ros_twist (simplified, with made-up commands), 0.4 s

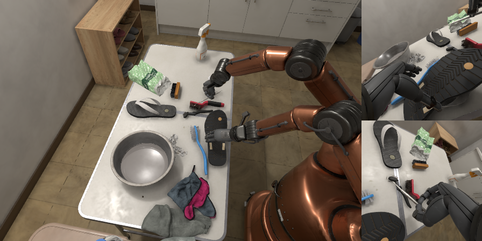R 538 -395 150, -14 19 -97, 55 -80 -24, 0, tips 14 27 90, 17 40 91, 5 38 54, -8 36 48. L 473 -220 89, 8 -38 -92, -98 -17 -1, 81, tips 13 11 103, 18 -89 104, 4 -90 105, -11 -90 102. Camera 551 380 947, 10 -61 -79, -98 -17 1

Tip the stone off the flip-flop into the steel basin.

right_twist: {linear: {x: 0.039, y: -0.052, z: -0.003}, angular: {x: 0.09, y: -0.26, z: 0.35}}
right_gripper: {position: 0.000}
right_thumb: {thumb_x: 0.000, thumb_y: 0.000, thumb_z: 0.000}
right_index: {index_x: 0.000, index_y: 0.000, index_z: 0.000}
right_middle: {middle_x: 0.000, middle_y: 0.000, middle_z: 0.000}
right_ring: {ring_x: 0.000, ring_y: 0.000, ring_z: 0.000}
left_twist: {linear: {x: 0.000, y: 0.000, z: 0.000}, angular: {x: 0.00, y: 0.00, z: 0.00}}
left_gripper: {position: 0.081}
left_thumb: {thumb_x: 0.000, thumb_y: 0.000, thumb_z: 0.000}
left_index: {index_x: 0.000, index_y: 0.000, index_z: 0.000}
left_middle: {middle_x: 0.000, middle_y: 0.000, middle_z: 0.000}
left_ring: {ring_x: 0.000, ring_y: 0.000, ring_z: 0.000}
